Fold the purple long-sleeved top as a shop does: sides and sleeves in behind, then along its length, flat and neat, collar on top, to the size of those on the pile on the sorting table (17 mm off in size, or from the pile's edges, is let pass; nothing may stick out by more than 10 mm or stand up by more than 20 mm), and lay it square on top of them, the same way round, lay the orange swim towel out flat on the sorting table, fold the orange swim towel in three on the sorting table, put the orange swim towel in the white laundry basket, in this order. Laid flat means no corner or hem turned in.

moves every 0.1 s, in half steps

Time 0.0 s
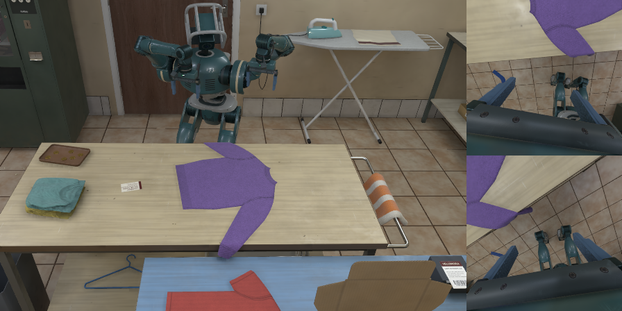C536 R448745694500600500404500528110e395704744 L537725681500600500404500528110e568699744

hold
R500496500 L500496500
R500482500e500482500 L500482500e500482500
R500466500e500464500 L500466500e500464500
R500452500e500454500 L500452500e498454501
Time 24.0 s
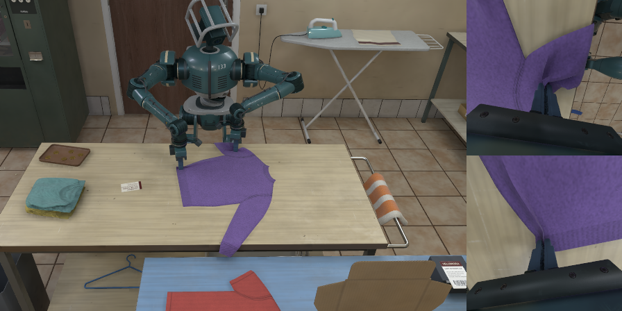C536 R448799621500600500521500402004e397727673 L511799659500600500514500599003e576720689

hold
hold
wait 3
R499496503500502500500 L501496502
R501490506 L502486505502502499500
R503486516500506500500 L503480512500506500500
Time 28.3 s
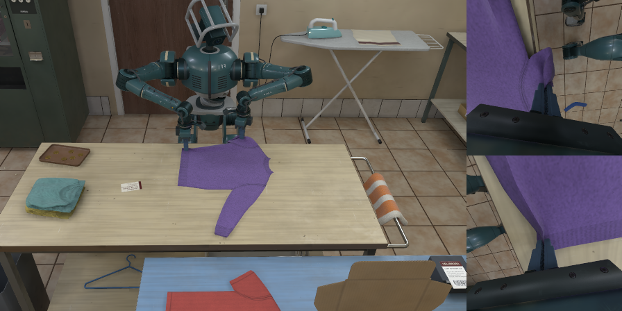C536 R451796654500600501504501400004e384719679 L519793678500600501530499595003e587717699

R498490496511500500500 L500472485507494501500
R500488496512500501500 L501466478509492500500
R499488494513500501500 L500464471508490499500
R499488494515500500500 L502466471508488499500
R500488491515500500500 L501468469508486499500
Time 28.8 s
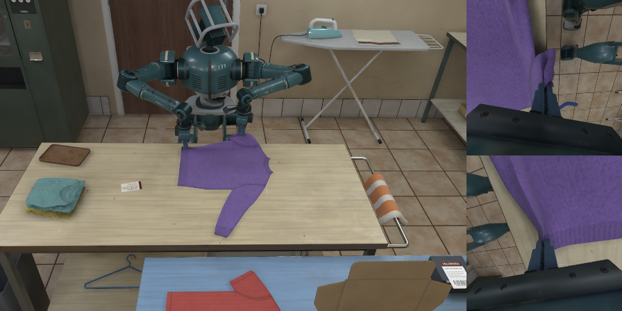C536 R451793653500599513504513401004e386719678 L519784671500600508521492597003e586714699

R502488490514500502500 L500470467508484499500
R501490488514500502500 L501474464508484499500
R501490487515500500500 L502478462508484499500e481488487
R500492485515500500500 L501486458510484498500e477492482
R501494487516500502500 L503494457510482498500e475498478
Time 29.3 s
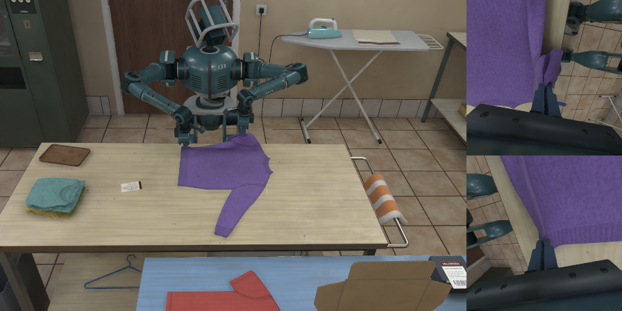C536 R451791650499596526504526404004e390721676 L519778661500599516506484598003e581712695

R501498487516500502500 L502500455510482498500e475502478
R500498485516500502500 L502500455507482497500
R500498485516500502500 L500500456507482497500
R502496484516500502500 L502500455509482496500
R502498486516500502500 L502500455509484496500
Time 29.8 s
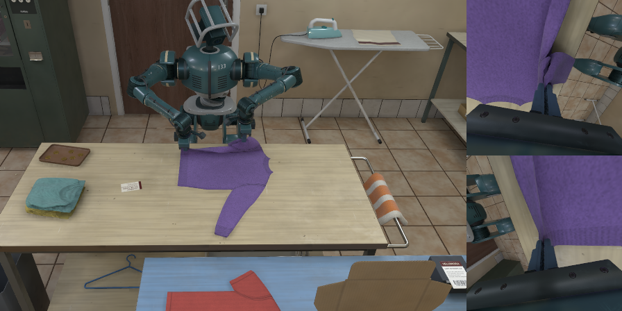C536 R451790645498591540504540409004e397724673 L520778649500597525490476596003e574713689

R501500487516500502500 L501502458509484496500
R501502487515500500500 L502508460509484496500
R501502487515500500500 L502516460509486496500
R501506488513500501500 L502524462509486496500
R500508491513500501500 L502530466507486497500
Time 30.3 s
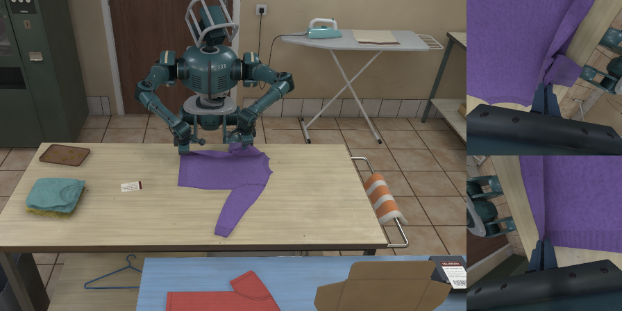C536 R451791642498585552504552415004e405729671 L520782639499594533476468592003e564718682

R500510496513500501500 L501532469507488497500
R501510502513500501500 L501534473509488496500e458522480
R499512507512500501500 L501538478511490495500
R499512512507500501500 L500538480510492498500
R499512513505500502500 L501534487508494499500
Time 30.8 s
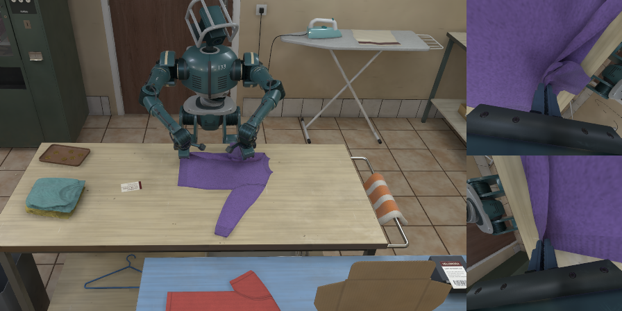C536 R451793643498580560503560420004e410734670 L521791632498591541467461586003e553726677

R499510512504500500500 L499524494505496498500
R499504507e500496500 L499514498e489510496
R499500503
L500500500
hold
hold
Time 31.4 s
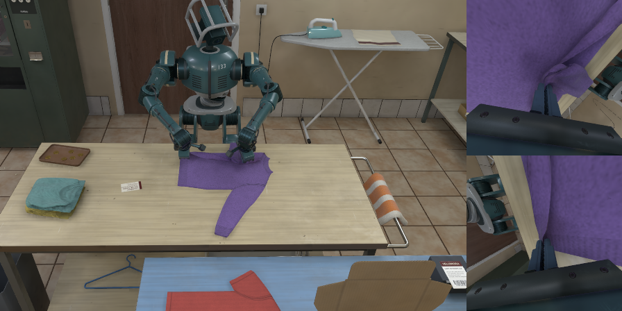C536 R451794645498579561503561421004e410734670 L521794632499591542466460585003e550729676

hold
R500500500500500500512 L500500500500500500517
hold
hold
hold
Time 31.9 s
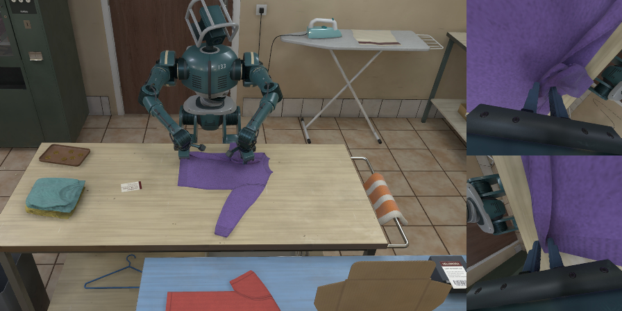C536 R451794645498579561503561421016e409734670 L521794632499591542466460585020e550729676

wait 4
R501498488496500500500 L500492491498500501500
R502496475488500499500 L500480480494500501500
R502490460479500498500 L501466473487500499500
R501486449473500499500 L503456472482500499500
R503478453471500500500 L502450486478502499500
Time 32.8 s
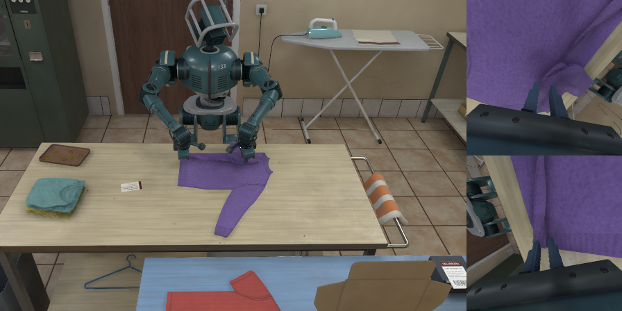C536 R451793639498585553504553415016e411731670 L521789628499593536466465587020e550725676

R501472464473500499500 L501450502476506500500
R499468474476500500500 L499450522476508500500e559440533
R497468479478500499500e479462507 L499456536478510501500
R497468484479500498500 L497462547478510501500
R496468486479502498500 L497468552480508500500
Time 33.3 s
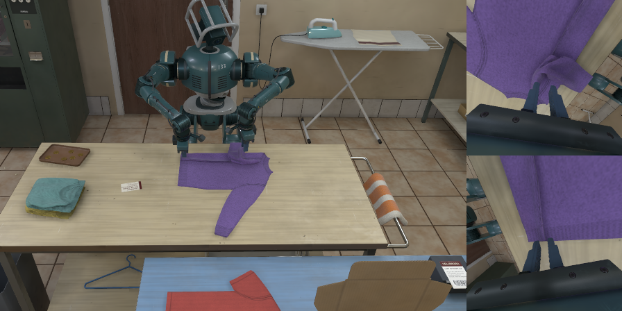C536 R451785630499595531504531405016e406723672 L520776633501599514473487595020e565712685

R497470488479500498500 L496474554481508502500
R494470487480500500500 L496482554481510502500
R497468488485500500500 L496490559487510501500
R497466488487500499500 L494496564494512501500
R495468489488500499500 L494500564497512499500e525488526
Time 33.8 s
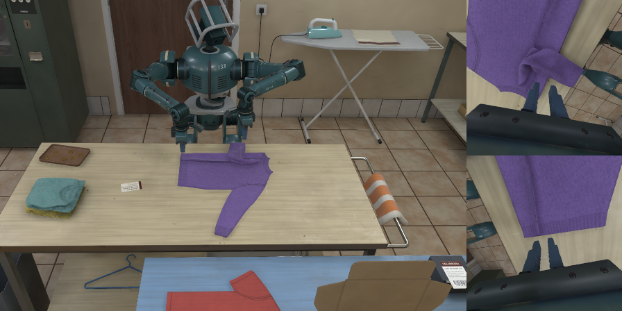C536 R450776627499599515504515401016e401716674 L519771648500600500481500598020e578707695

R493470490488500499500 L494500564500512500500e519488522
R494472492488500499500 L492500565502510499500e518492520
R497474493488500499500 L492500565502510499500e517496519
R497474493489500500500 L491500563502510499500e515494518
R495478494489500500500 L490500561503510501500e514494516
